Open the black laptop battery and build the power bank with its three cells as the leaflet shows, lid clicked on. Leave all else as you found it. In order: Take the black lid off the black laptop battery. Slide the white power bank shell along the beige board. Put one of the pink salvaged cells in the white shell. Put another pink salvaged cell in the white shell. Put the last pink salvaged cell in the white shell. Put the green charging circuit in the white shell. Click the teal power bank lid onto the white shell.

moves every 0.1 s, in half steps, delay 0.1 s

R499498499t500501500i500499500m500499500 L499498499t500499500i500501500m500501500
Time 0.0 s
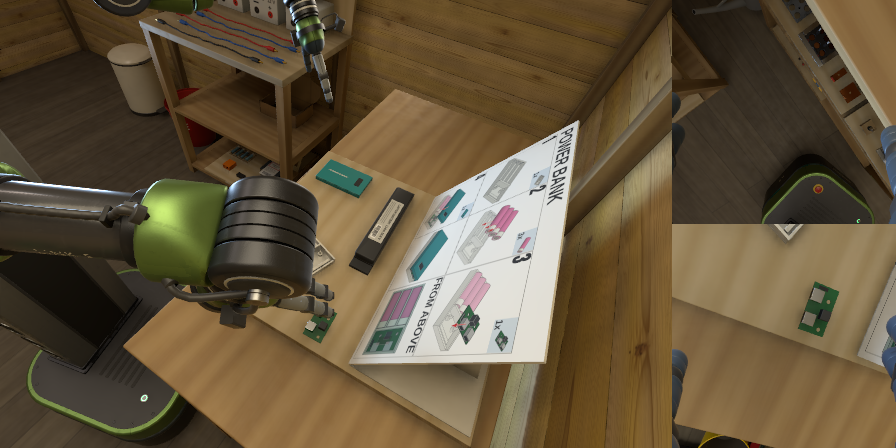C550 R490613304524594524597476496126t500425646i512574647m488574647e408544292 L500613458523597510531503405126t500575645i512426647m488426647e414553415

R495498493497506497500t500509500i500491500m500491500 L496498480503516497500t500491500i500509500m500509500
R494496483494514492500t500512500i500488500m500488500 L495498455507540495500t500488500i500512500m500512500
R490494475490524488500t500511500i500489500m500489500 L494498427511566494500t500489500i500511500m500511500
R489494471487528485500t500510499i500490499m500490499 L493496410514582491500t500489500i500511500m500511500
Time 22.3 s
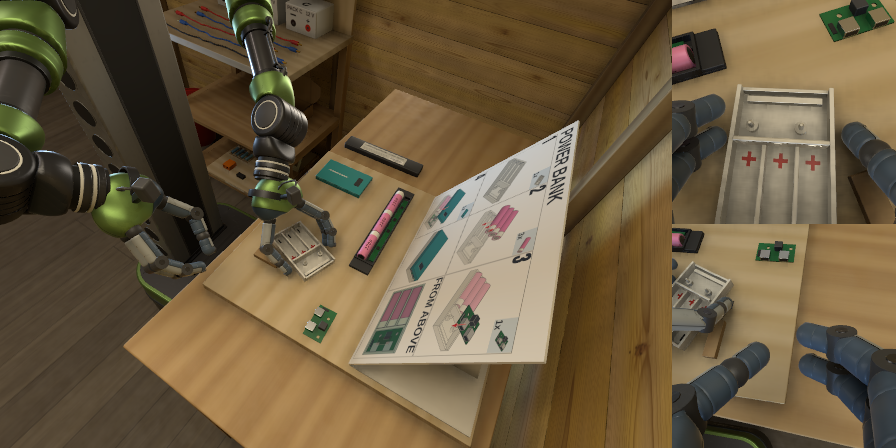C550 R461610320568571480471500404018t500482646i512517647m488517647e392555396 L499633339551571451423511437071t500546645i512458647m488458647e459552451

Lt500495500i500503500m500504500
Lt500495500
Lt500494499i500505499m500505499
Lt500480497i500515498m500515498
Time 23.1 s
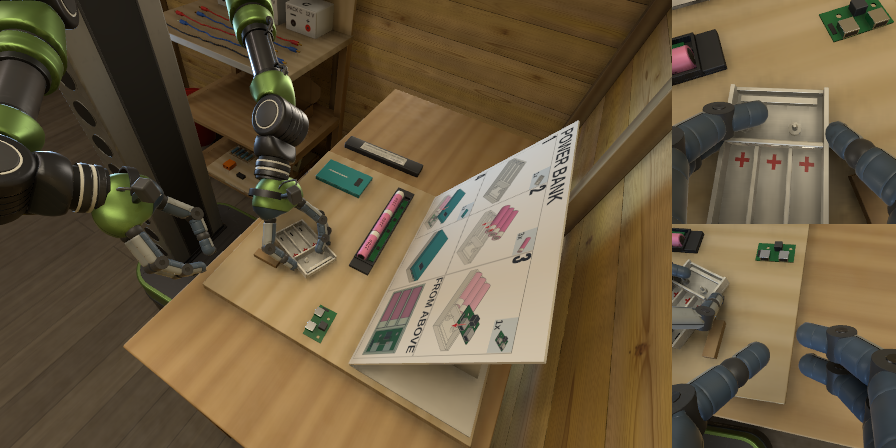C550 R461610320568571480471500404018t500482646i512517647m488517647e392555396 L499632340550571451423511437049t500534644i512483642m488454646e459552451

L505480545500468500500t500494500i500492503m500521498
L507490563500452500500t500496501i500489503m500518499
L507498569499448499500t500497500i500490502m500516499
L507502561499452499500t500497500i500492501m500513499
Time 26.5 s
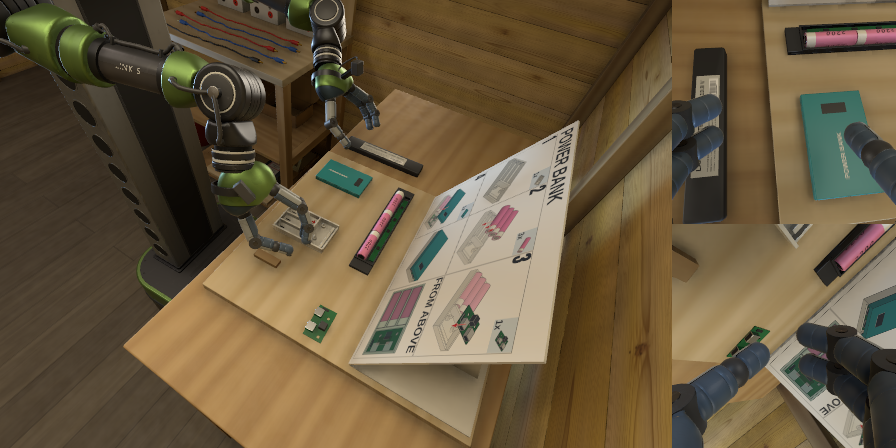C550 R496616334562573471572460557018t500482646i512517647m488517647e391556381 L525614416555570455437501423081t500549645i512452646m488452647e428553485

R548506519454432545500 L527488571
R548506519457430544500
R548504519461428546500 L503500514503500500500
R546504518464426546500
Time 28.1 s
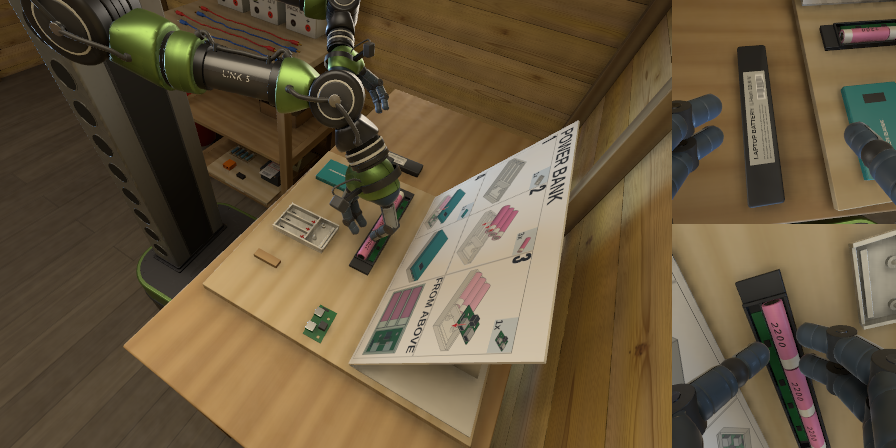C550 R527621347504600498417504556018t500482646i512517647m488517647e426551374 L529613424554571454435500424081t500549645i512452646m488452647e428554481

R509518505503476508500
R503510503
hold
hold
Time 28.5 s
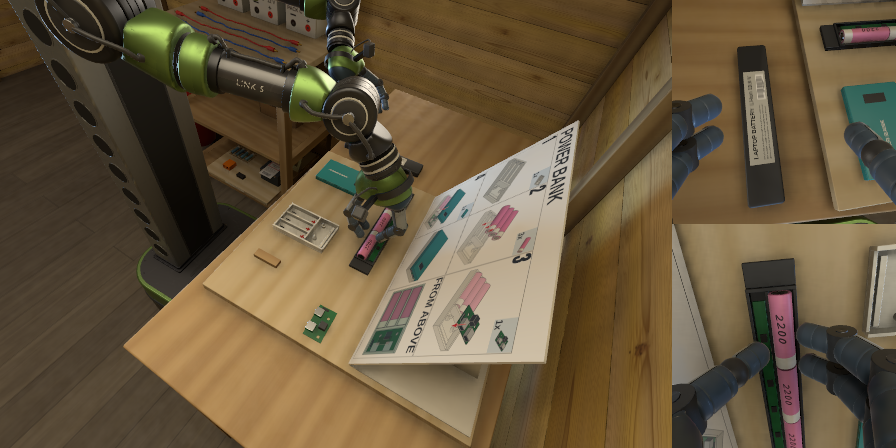C550 R528624347500600500412500547018t500482646i512517647m488517647e430550373 L529613425554571454435500424081t500549645i512452646m488452647e428554481

hold
R497520500
R499540501500502500500
R497550500
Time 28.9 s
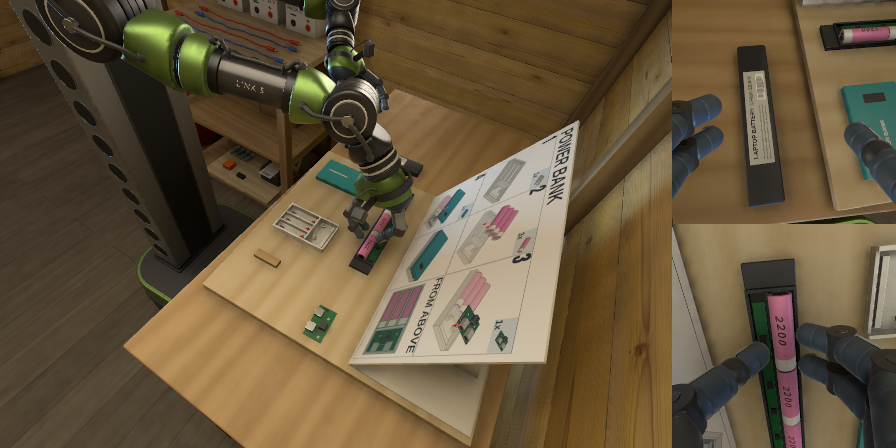C550 R528627347500600500412500548018t500482646i512517647m488517647e430550373 L529613425554571454435500424081t500549645i512452646m488452647e428554481

R499542501
hold
R497510500
R496504502
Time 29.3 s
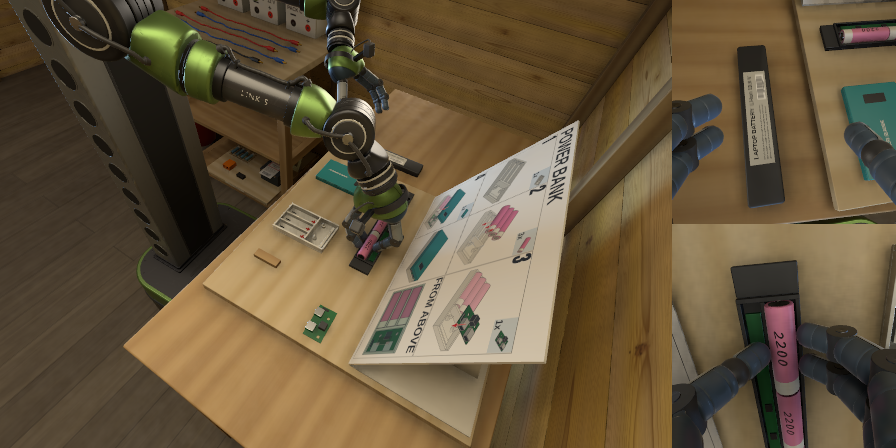C550 R528632347500600500412500548017t500482645i512517647m488517647e432549372 L529613424554571454435500424081t500549645i512452646m488452647e428554481

hold
hold
hold
hold
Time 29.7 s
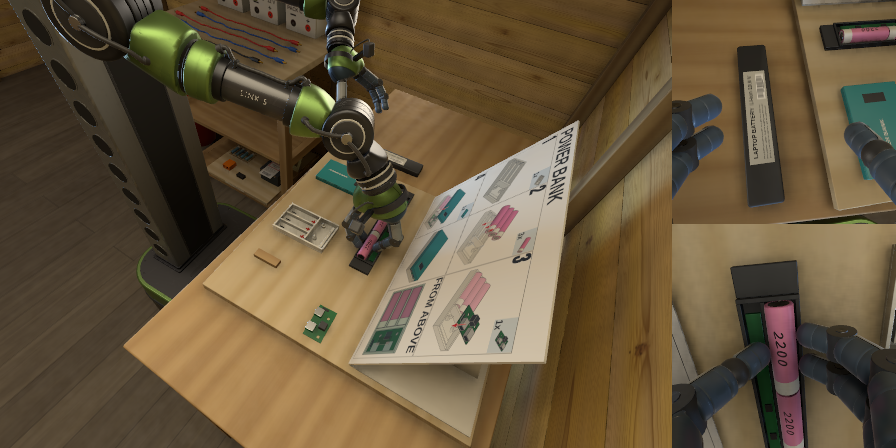C550 R528632347500600500412501548017t500482645i512517647m488517647e432549372 L529613425554571454435500424081t500549645i512452646m488452647e428554481

Rt500504500i500495500m500498500
Rm500499500
Rt500505500i500500499
Rt500501500i500499500
R497502500t500503499i500496499m500496499
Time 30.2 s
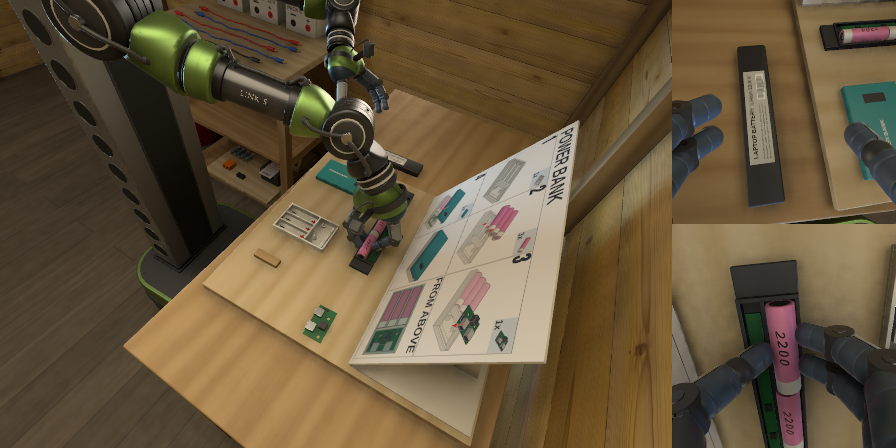C550 R528632347500600500412500548014t500485646i512516647m488517647e432549372 L529613425554571454435500424081t500549645i512452646m488452647e428554481

Rt500504498i500493498m500494498
R496498502
R497494500t500504498
R497486500m500496499
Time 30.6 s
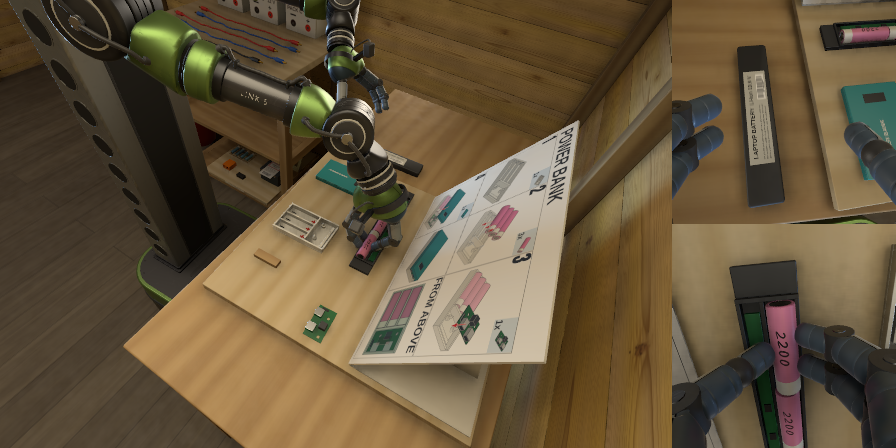C550 R528632347500600500412500548012t500485645i512515646m488515646e432549372 L529613425554571454435500424081t500549645i512452646m488452647e428554481

R497478500
R493468502500504500500
R487462502500512500500
R471466506501530501500
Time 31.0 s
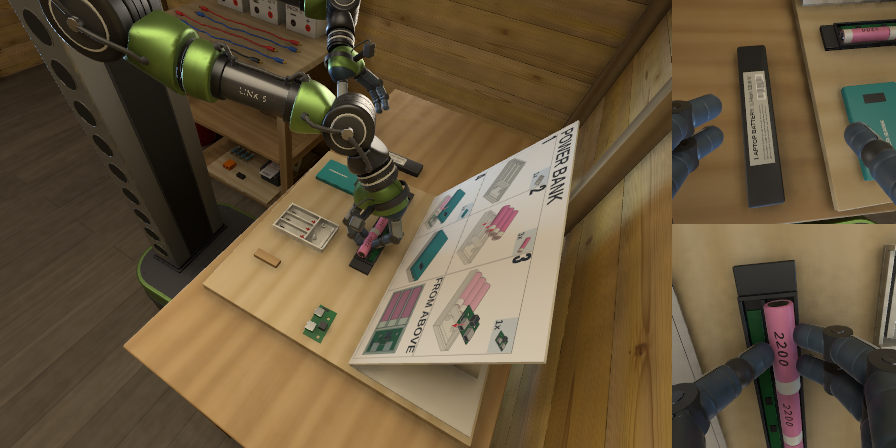C550 R528628347500600500413500549012t500485645i512514646m488515646e430550373 L529613424554571454435500424081t500549645i512452646m488452647e428554481

R454476509502552504500
R438486514502570504500
R433490514500582506500
R427492515500588506500
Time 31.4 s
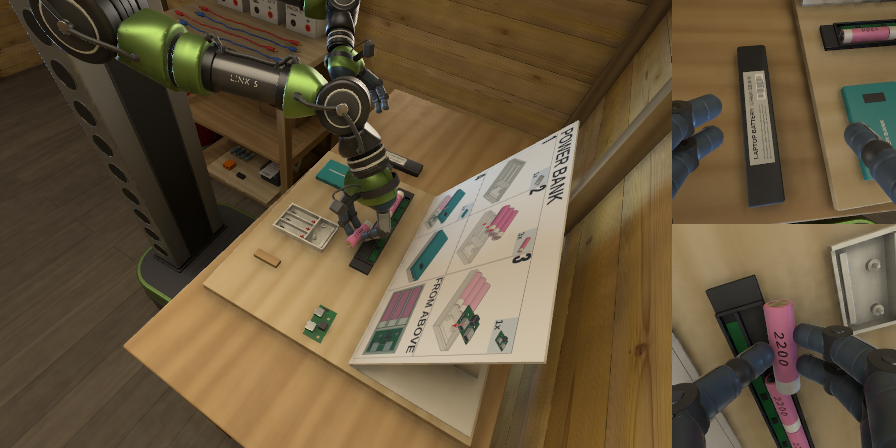C550 R520625349498600501431498572012t500485645i512514646m488515646e424552375 L529613425554571454435500424081t500549645i512452646m488452647e428554481

R426490513499588507500
R423492513498590509500
R424490515498588509500
R424492515499590510500
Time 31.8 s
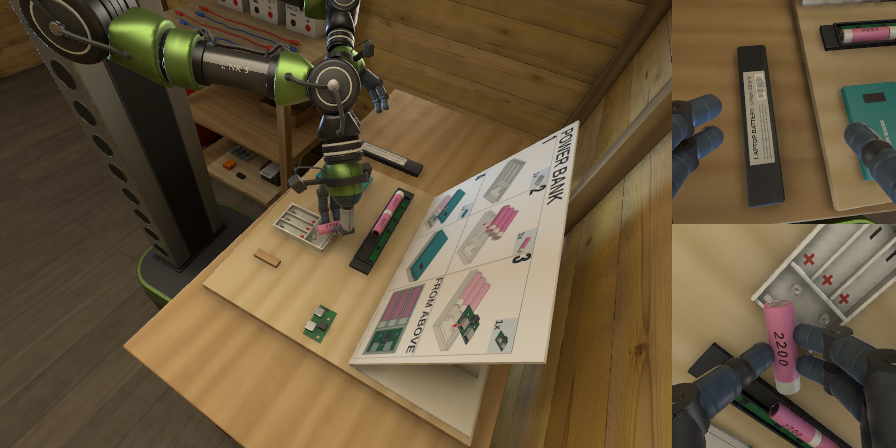C550 R508623351496600503476497597012t500485645i512514646m488515646e421553377 L529613425554571454435500424081t500549645i512452646m488452647e428554481

R424492515499588510500
R430492514498584511500
R436494514496576510500
R450506511498558509500
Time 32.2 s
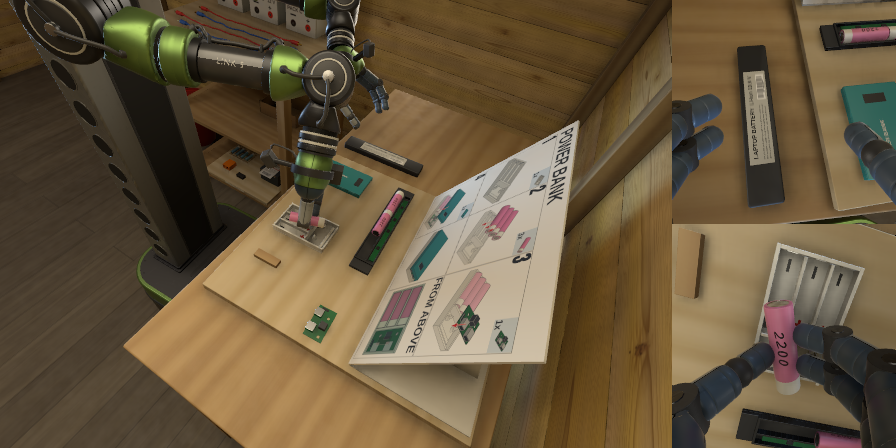C550 R496622353493600504526498597012t500485645i512514646m488515646e419554377 L529613424554571454435500424081t500549645i512452646m488452647e428554481

R464516507499540507500
R480518504499522504500
R490510502
hold
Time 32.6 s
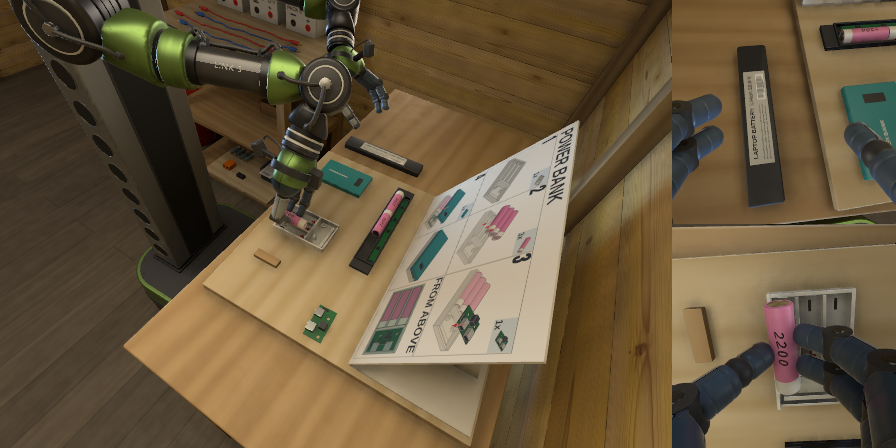C550 R490624355491599505547500588012t500485645i512514646m488515646e419554377 L529613424554571454435500424081t500549645i512452646m488452647e428554481

hold
hold
R499510501503502500500
R500520503i500496499
R500526503500502500500
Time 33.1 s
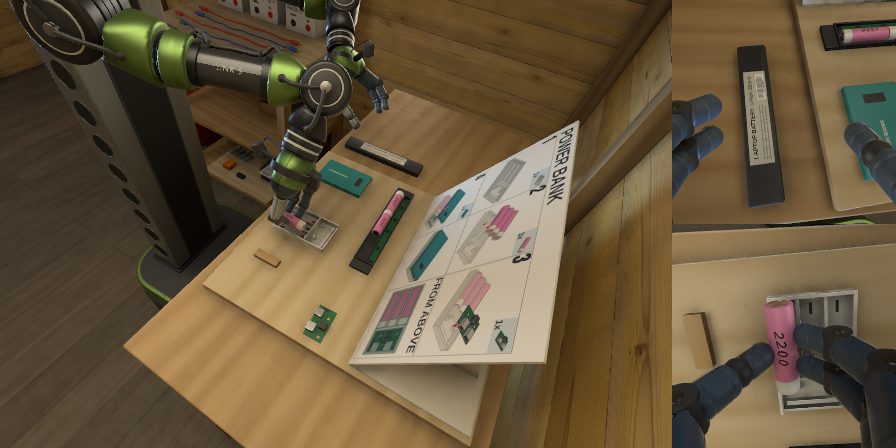C550 R490625355491599505548500588012t500485645i512514646m488515646e420554377 L529613425554571454435500424081t500549645i512452646m488452647e428554481

R501522501499502499500
R503514500
R501508499
R503502497500500497500
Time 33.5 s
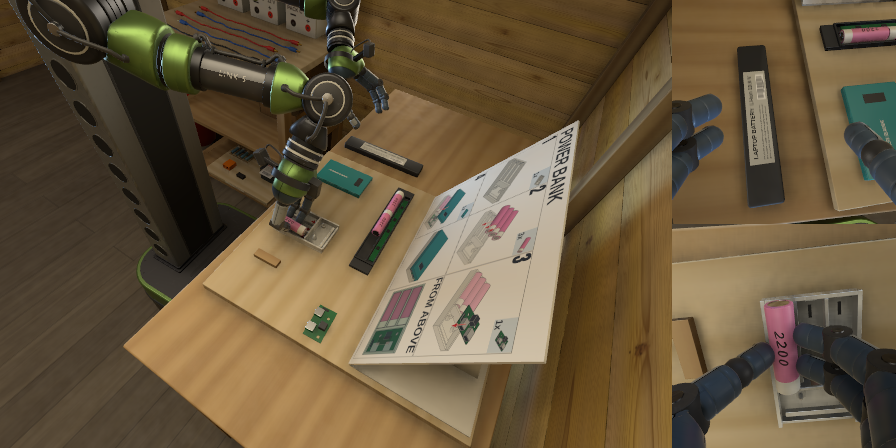C550 R491629355491599505549500587012t500485645i512514647m488515646e421553377 L529613424554571454435500424081t500549645i512452646m488452647e428554481

R503502497498500496500
R501500499497500492500
R497502500494500489500
R496504502492500488500
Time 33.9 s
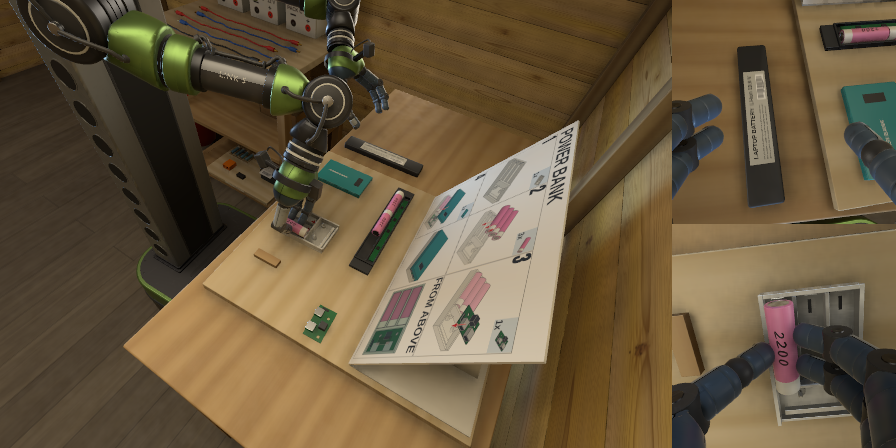C550 R491630355494600504549500587012t500485645i512514647m488515646e419554377 L529613424554571454435500424081t500549645i512452646m488452647e428554481

R496508502492500488500
hold
hold
hold
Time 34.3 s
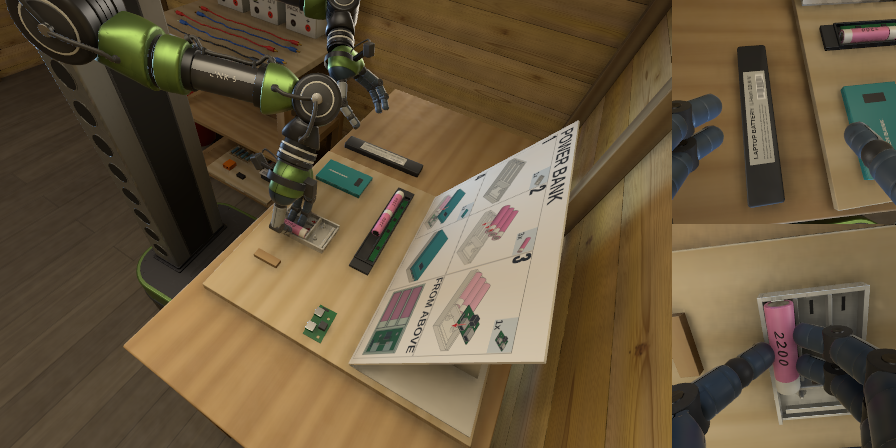C550 R491631355500600500549500587012t500485645i512514647m488515646e416554378 L529613425554571454435500424081t500549645i512452646m488452647e428554481

hold
Rt500503499i500497499m500497499
Rt500501500i500499500m500499500
Rt500499500i500501500m500501500
Rt500499500i500502500m500502500
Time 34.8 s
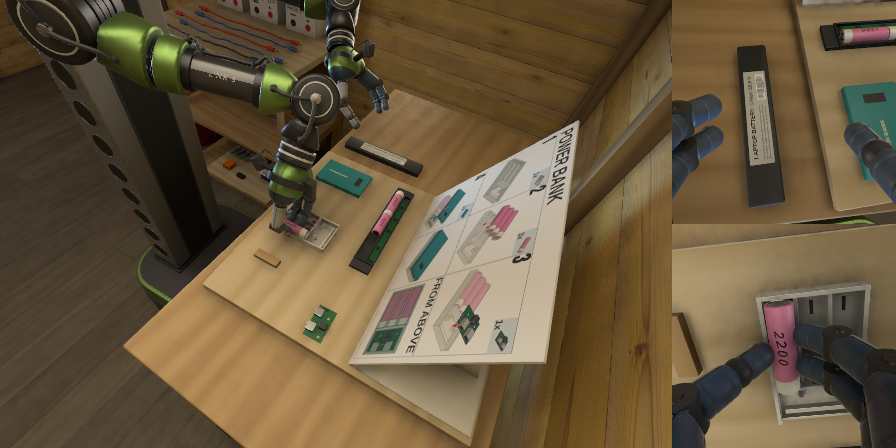C550 R491631355500600500549500587013t500485645i512515647m488515647e416554378 L529613424554571454435500424081t500549645i512452646m488452647e428554481

R499496501
R499480501t500498500i500502500
R503462503500494500500
R523458505500472500500
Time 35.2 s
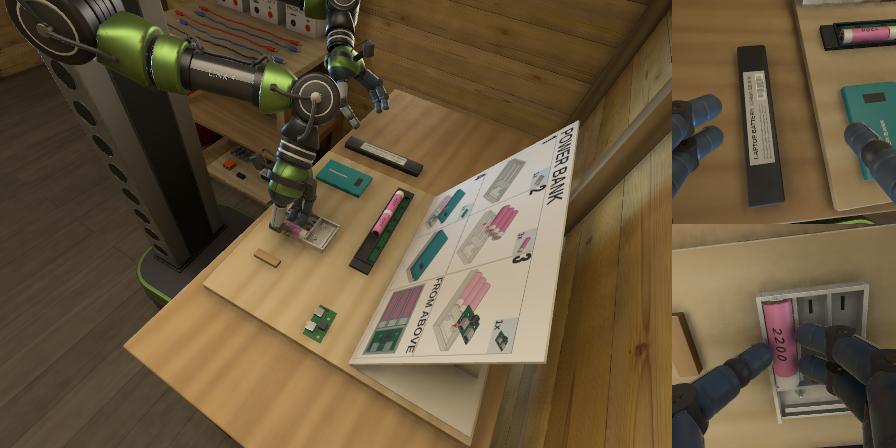C550 R491629355500600500549500587016t500483645i512516647m488517647e416554378 L529613424554571454435500424081t500549645i512452646m488452647e428554481

R547466508500448500500t500499501
R570480510500428500500
R581488512500416500500
R587490515499412499500
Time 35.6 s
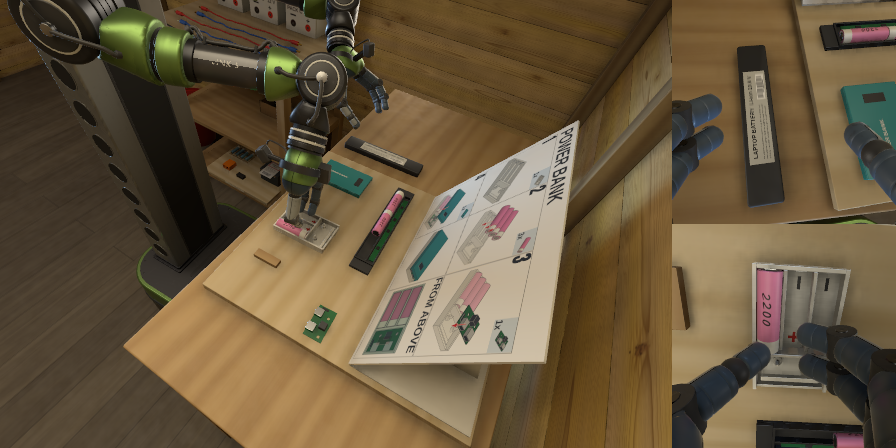C550 R500624356500600501522500598018t500482646i512517647m488517647e419554378 L529613425554571454435500424081t500549645i512452646m488452647e428554481

R587490515500410497500
R587490515500410497500
R587492515500408497500
R587492515500408497500
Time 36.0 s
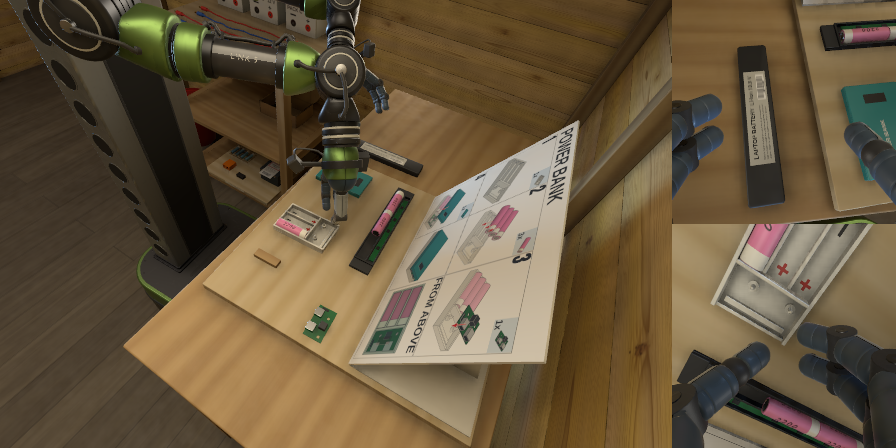C550 R513623358499600500476500597018t500482646i512517647m488517647e423553378 L529613425554571454435500424081t500549645i512452646m488452647e428554481

R587492515500410497500
R584490512500414497500
R577494511500422497500
R558504507501438499500
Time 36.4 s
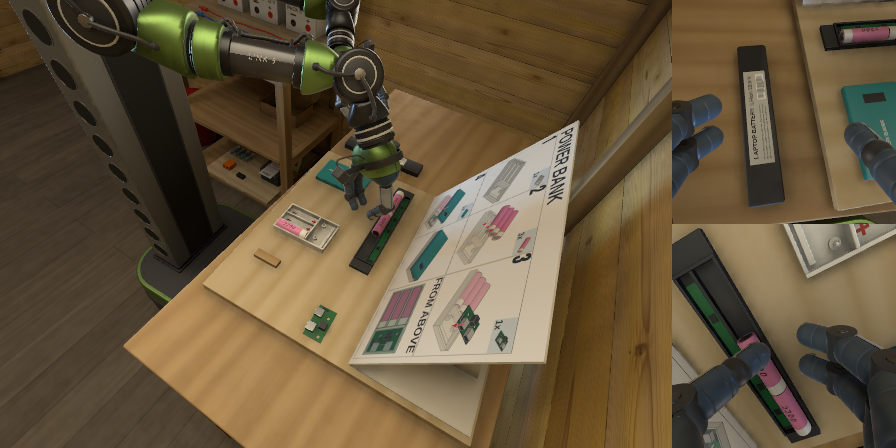C550 R529622361499600500426500568018t500482646i512517647m488517647e433549377 L529613425554571454435500424081t500549645i512452646m488452647e428554481

R538516505501458499500
R520516505501476499500
hold
hold
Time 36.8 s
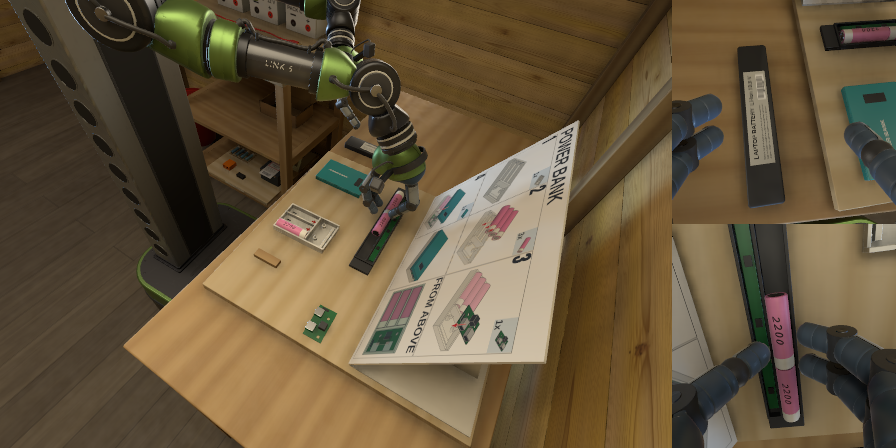C550 R536624362499600500412500548018t500482646i512517647m488517647e437547377 L529613425554571454435500424081t500549645i512452646m488452647e428554481

hold
hold
R497520500
R499540501
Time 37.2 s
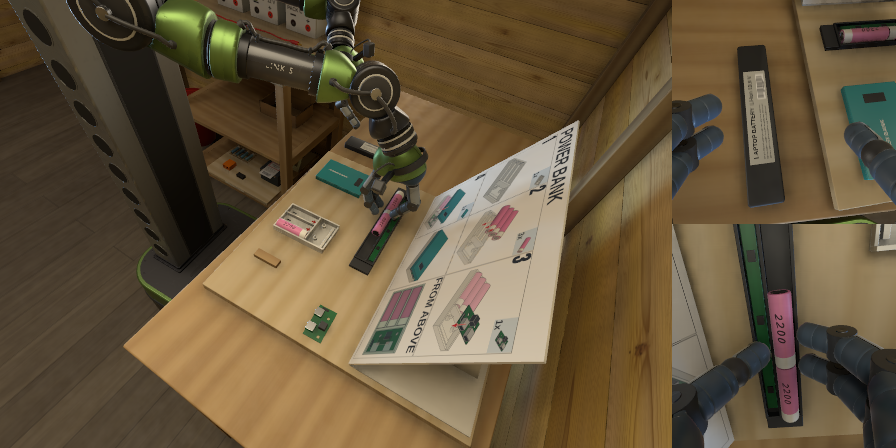C550 R536625362500600500412500547018t500482646i512517647m488517647e437547377 L529613425554571454435500424081t500549645i512452646m488452647e428554481

R499550501
R499542501
R497524500
R497510500
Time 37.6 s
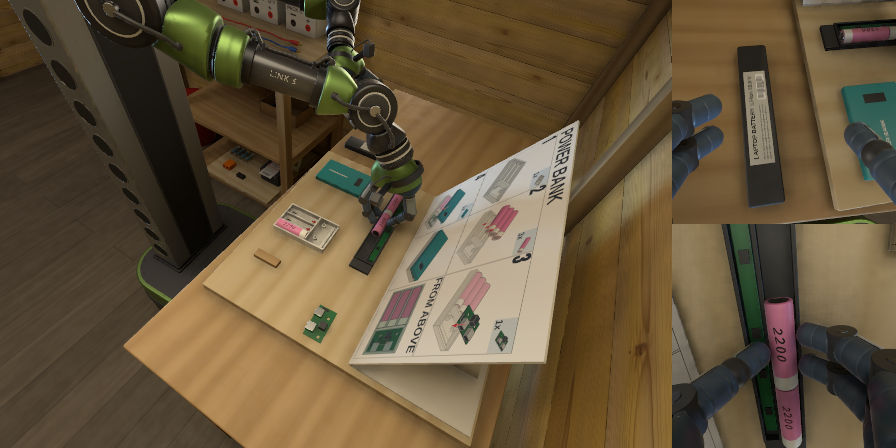C550 R536632362500600500412500547018t500482646i512517647m488517647e440546376 L529613425554571454435500424081t500549645i512452646m488452647e428554481

hold
hold
hold
hold
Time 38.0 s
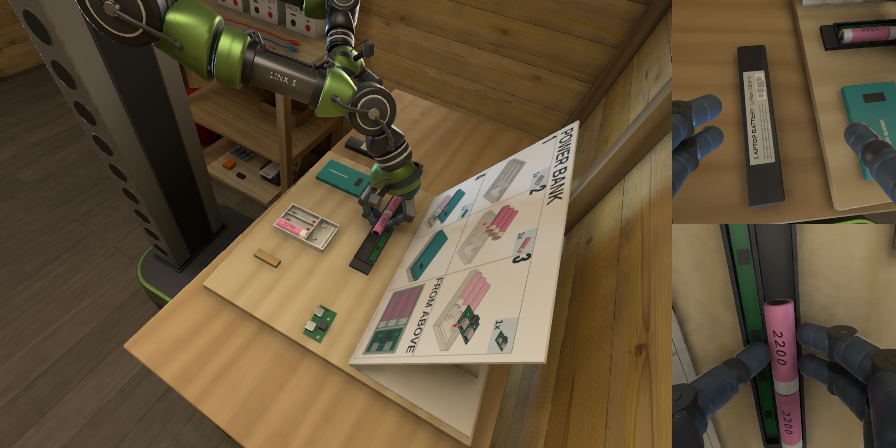C550 R536632362500600500412500547018t500482646i512517647m488517646e440546376 L529613425554571454435500424081t500549645i512452646m488452647e428554481

Rt500501499
R497502500t500504498i500497499m500498499
R497504500t500506498i500496499m500496499
Ri500496499
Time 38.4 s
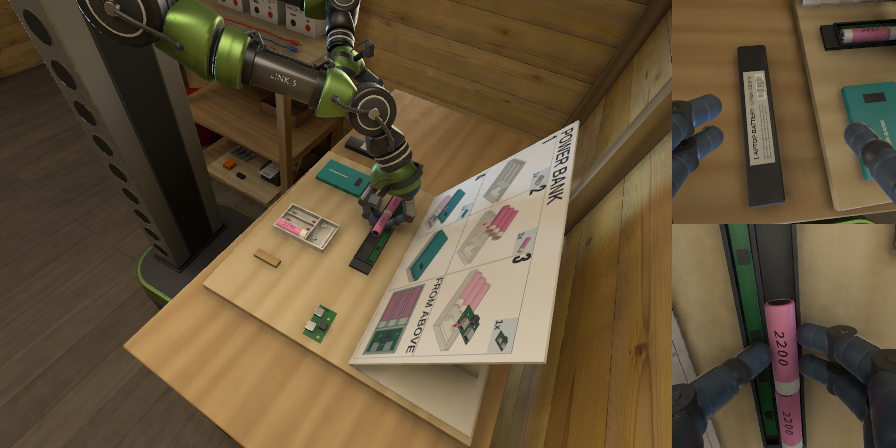C550 R536632362500600500412500547015t500484645i512516646m488516646e440546376 L529613425554571454435500424081t500549645i512452646m488452647e428554481

hold
R497502500i500496499
R497500500
R497498500
R497494500
R497488500
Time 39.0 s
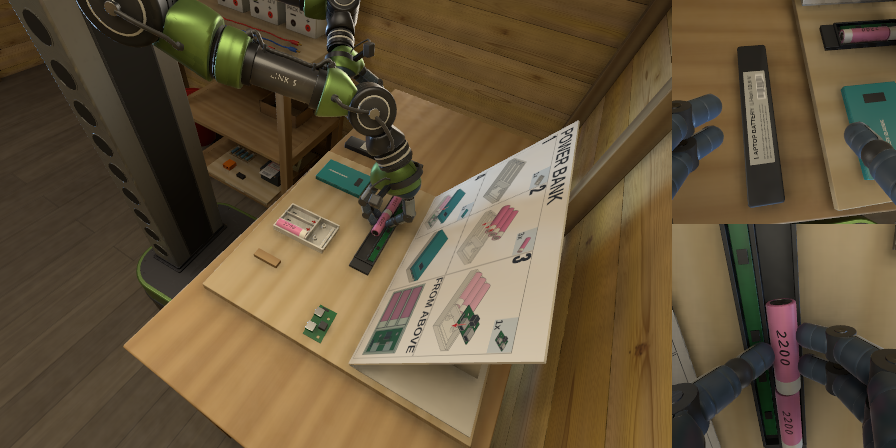C550 R536632362500600500412500547014t500485645i512516646m488516646e440546376 L529613425554571454435500424081t500549645i512452646m488452647e428554481

R497480500501502499500
R494468500500506500500t500504499i500496499m500496499
R487460499500512500500
R469464501499530501500
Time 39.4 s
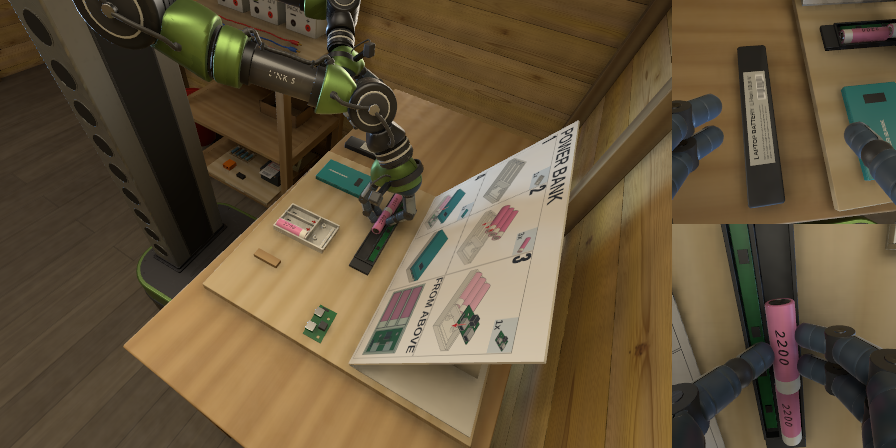C550 R536630362500600501412500548013t500485645i512515646m488515646e439547377 L529613425554571454435500424081t500549645i512452646m488452647e428554481

R451476504500552503500t500505499
R435486506502570504500
R427490506500582506500t500505498m500496499
R422492505500586506500
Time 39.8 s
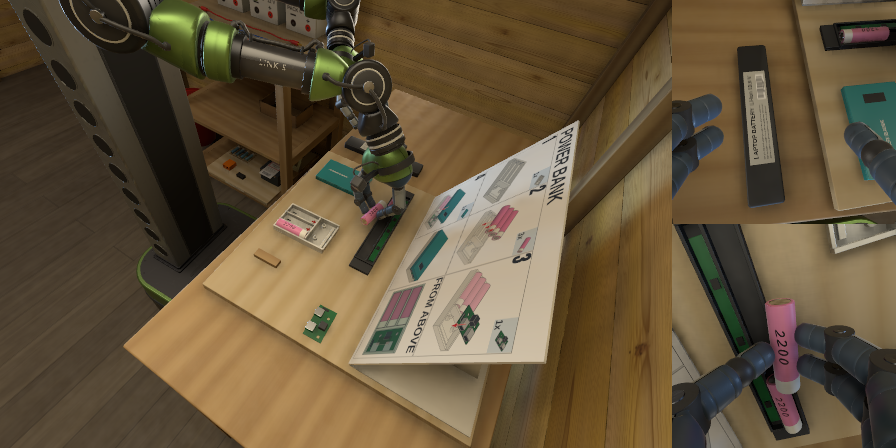C550 R528625363499600501431498572013t500485645i512515646m488515646e431550378 L529613425554571454435500424081t500549645i512452646m488452647e428554481

R420492505499588507500
R421492504499588507500
R420492505499590510500
R420492505499590510500
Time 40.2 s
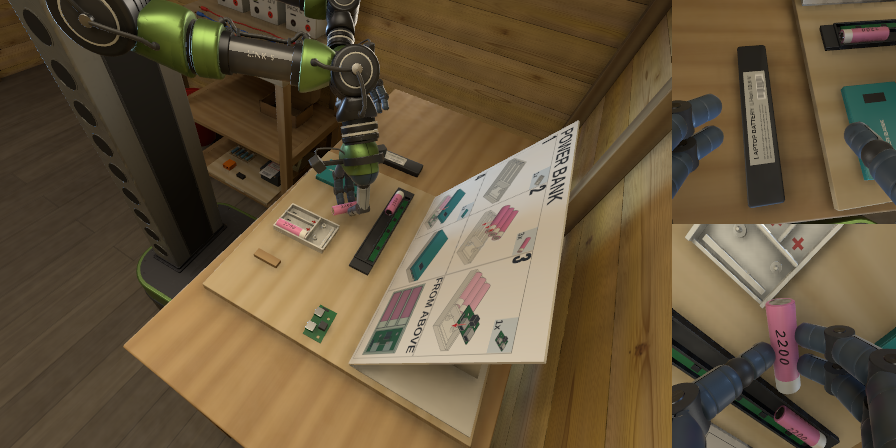C550 R517624363497600502469497595013t500486645i512515646m488515646e428551379 L529613425554571454435500424081t500549645i512452646m488452647e428554481

R420492505498588511500
R422492505496584510500
R431494505496576510500
R446506505498558509500
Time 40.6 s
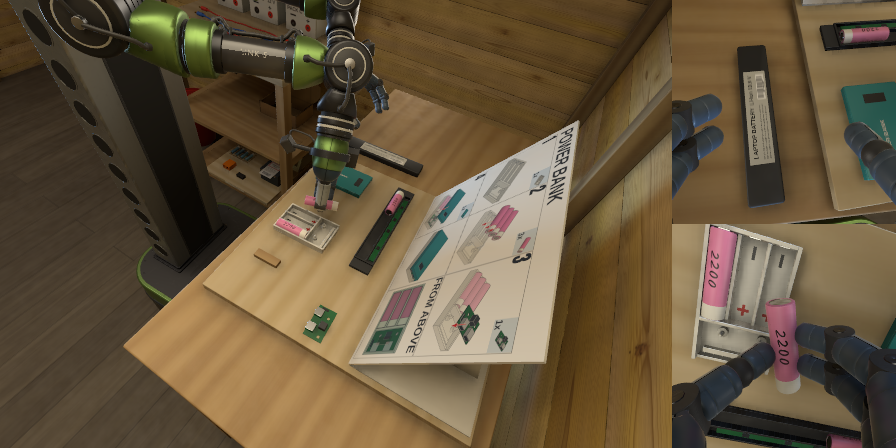C550 R504623364494600504519498598012t500486645i512515646m488515646e425552380 L529613425554571454435500424081t500549645i512452646m488452647e428554481

R462516503500540506500
R479518502500522503500
R489510501500510503500
hold
